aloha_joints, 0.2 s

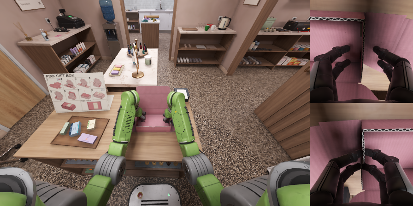R joints -11 -13 70 61 125 138 47, 529 -116 45, 18 0 -98, -1 100 0, 0, tips 18 -2 144, 18 12 146, -18 7 143, -18 -7 144. L joints -11 -11 71 60 126 137 48, 538 115 53, 20 0 -98, 1 100 0, 48, tips 18 32 146, 18 -32 147, -18 -33 147, -18 48 147. Torso joints 617. Base. Camera 112 -1 664, 69 -1 -73, -2 -100 0
[-0.200, -0.196, 1.232, 1.039, 2.195, 2.398, 0.841, 0.38, 0.018, 0.032, 0.146, 0.018, -0.032, 0.147, -0.018, -0.033, 0.147, -0.018, 0.048, 0.147, -0.199, -0.221, 1.224, 1.065, 2.184, 2.416, 0.828, 0.00, 0.018, -0.002, 0.144, 0.018, 0.012, 0.146, -0.018, 0.007, 0.143, -0.018, -0.007, 0.144, 0.617, 0.000, 0.000, 0.000]

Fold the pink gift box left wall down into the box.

[-0.208, -0.273, 1.280, 1.150, 2.188, 2.375, 0.831, 0.39, 0.018, 0.032, 0.146, 0.018, -0.032, 0.147, -0.018, -0.033, 0.147, -0.018, 0.045, 0.147, -0.199, -0.218, 1.217, 1.062, 2.185, 2.412, 0.831, 0.00, 0.018, 0.007, 0.139, 0.018, 0.003, 0.142, -0.018, -0.006, 0.137, -0.018, 0.006, 0.137, 0.617, 0.000, 0.000, 0.000]
